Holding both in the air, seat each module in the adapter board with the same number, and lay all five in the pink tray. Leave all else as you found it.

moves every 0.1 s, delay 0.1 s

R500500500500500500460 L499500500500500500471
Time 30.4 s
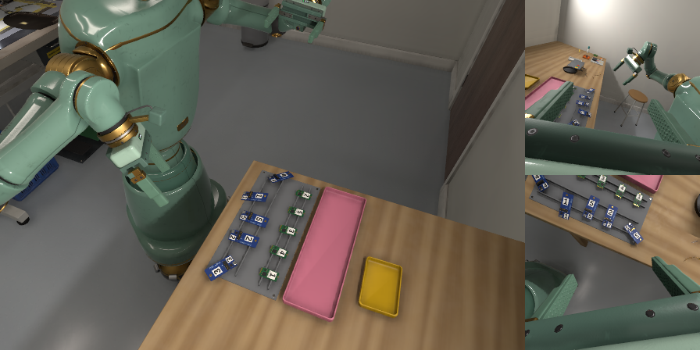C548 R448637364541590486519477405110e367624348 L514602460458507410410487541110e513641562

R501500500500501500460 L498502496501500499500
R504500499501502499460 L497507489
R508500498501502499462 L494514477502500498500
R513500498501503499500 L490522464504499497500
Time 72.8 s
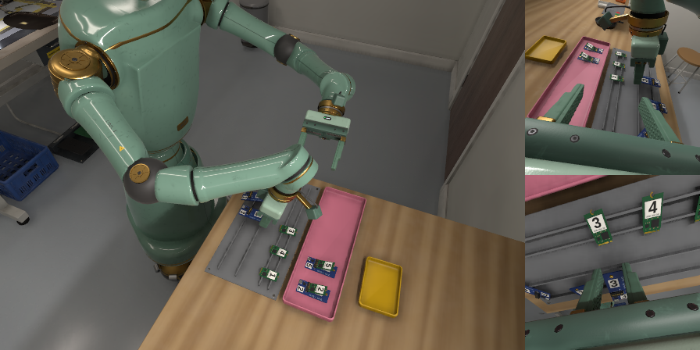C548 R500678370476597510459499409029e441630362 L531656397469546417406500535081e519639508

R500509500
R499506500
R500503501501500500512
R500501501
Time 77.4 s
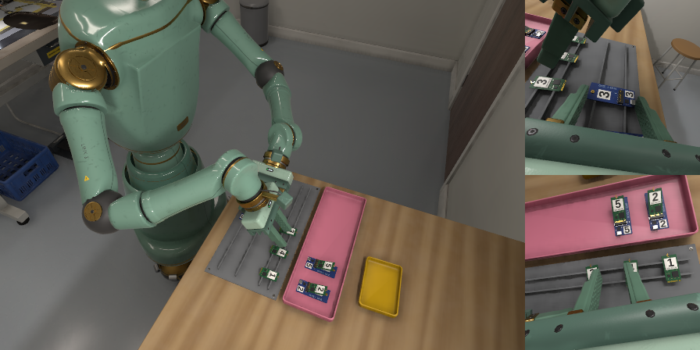C548 R511675356549586483468500405033e416648356 L494680376464547420409500541069e505651491

L504485502500499500500
L511481504
L523479507499498500500
R501499502 L533481510499498500500
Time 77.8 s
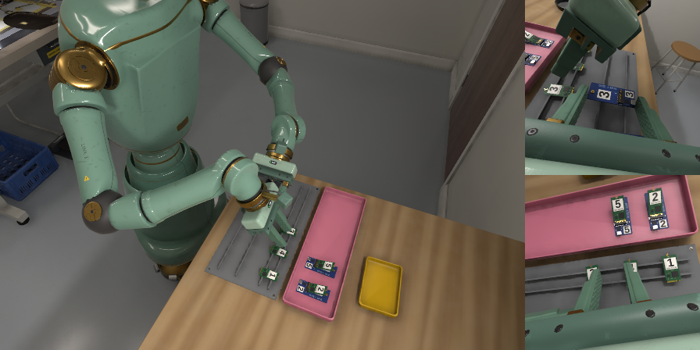C548 R511675356549586483468500405033e416648356 L499673377466547419408500539069e508648493

R504498509 L539483512500498500500
R507497516500501500500e512504506 L541487513500497500500
R509499518e513506508 L542490513500497500500
R508502517 L541493512500497500500
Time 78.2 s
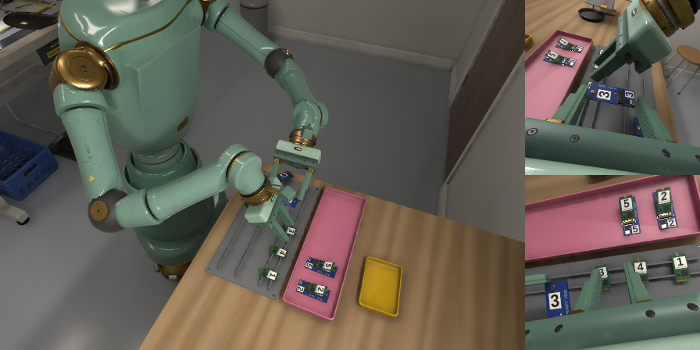C548 R514675361548586483467500406033e420650358 L517667383468547417407500536069e513643497

R505502510 L531494508500498500500
L519497506
R500499501 L509498503500499500500
hold
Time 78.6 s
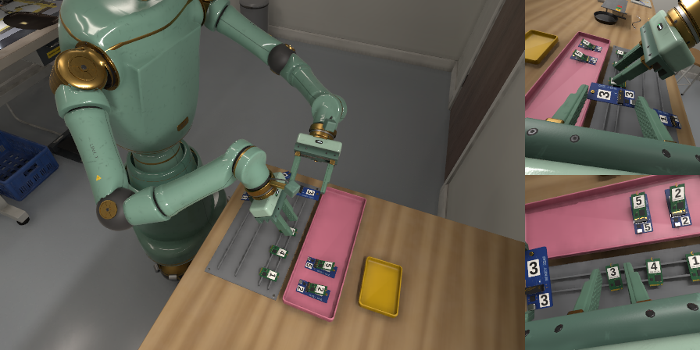C548 R516676364548586483467500406033e421650359 L527666385470547417406500534069e515641497

hold
hold
R499505500
R499510501
R499510501
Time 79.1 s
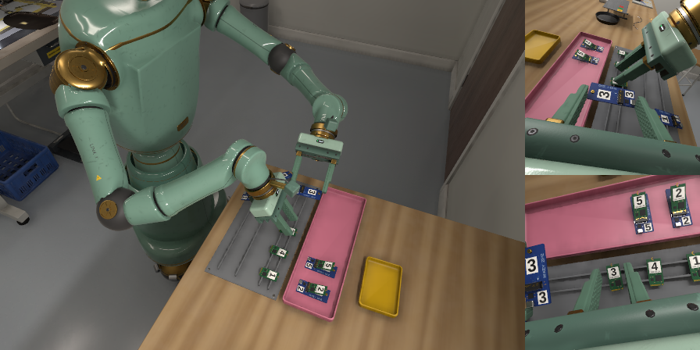C548 R516677364549586483467500406033e421651360 L527666385470547417406500533069e515641497

R500509501
R500506501
R499503500
R499501500
